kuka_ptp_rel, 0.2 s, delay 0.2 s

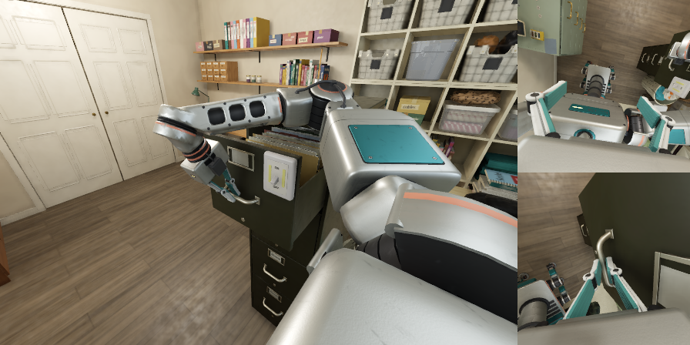R joints 121 50 -115 109 -139 139 0, 479 -423 129, -7 -47 -88, 0 -88 48, 12. L joints 155 -5 -100 50 -102 164 172, 341 -27 512, 0 0 -100, 0 -100 0, 144. Torso joints 375. Camera 97 -73 469, 55 -69 -46, -78 -62 0

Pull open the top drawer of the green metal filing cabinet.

R: PTP_REL {A1 -0.67, A2 -1.76, A3 0.94, A4 -0.22, A5 0.65, A6 0.32, A7 1.50}
R: GRIP(0.0)
